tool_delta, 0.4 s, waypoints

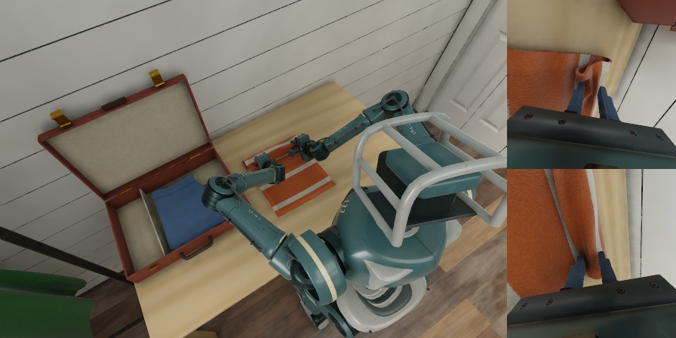R 102 975 749, -38 64 67, -31 -77 56, 26. L -68 974 659, -38 63 67, -31 -77 55, 25. Base. Camera 1006, -8 84 54, 100 9 0

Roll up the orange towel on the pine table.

R500509491506499499504 L500508491506500500503
